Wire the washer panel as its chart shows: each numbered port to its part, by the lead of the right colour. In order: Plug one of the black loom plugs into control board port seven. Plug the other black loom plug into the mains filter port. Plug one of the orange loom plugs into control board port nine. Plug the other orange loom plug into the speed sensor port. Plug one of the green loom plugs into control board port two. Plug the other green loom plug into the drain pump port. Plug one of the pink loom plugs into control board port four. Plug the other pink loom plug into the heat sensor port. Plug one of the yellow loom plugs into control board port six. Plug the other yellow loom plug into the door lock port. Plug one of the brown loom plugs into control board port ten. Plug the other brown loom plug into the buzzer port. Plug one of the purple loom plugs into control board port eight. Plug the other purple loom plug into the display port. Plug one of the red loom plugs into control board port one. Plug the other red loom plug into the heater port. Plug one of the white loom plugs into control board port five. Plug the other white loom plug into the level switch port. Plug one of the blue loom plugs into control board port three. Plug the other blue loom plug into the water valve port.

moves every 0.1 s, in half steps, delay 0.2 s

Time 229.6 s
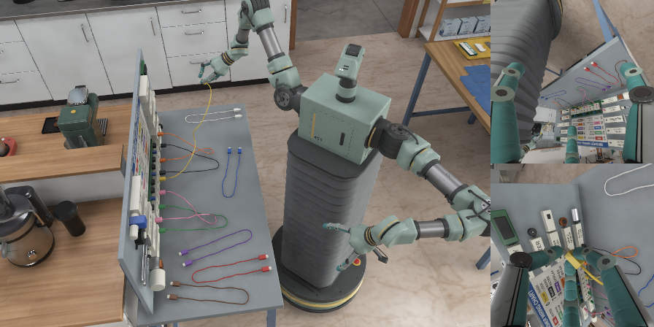C548 R437790643426567497556559442016t500476646i512503648m489503648e500688620 L571804429459585534479527406142t500582647i571459647m429459647e665751420

hold
hold
hold
hold
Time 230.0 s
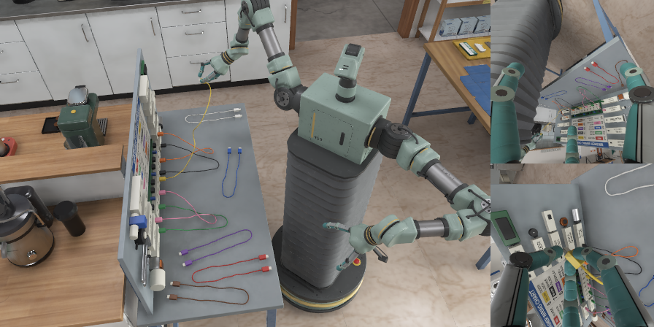C548 R437790644426567496556559441016t500476646i512503648m489503648e500689620 L571804429459585533479527406142t500582647i571459647m429459647e665751420

hold
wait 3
R502498501
hold
hold
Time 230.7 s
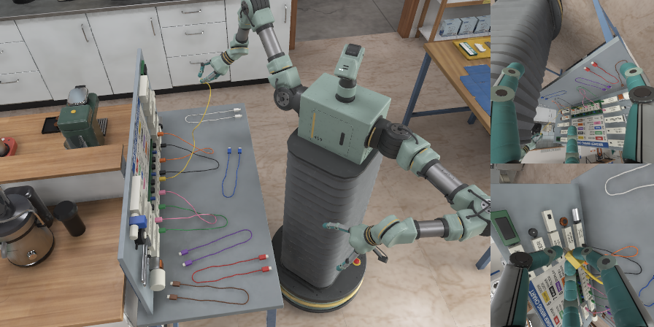C548 R437790643426567496556559441016t500476646i512503648m489503648e500689620 L571804429459585533479527406142t500582647i571459647m429459647e665751420

R508508498511498497500e470498478
R513518496525496492500e441498457
R519528494536496487500e425500445
R519530494540496486500e428506447
R522534496542494485500
R522534496542494485500
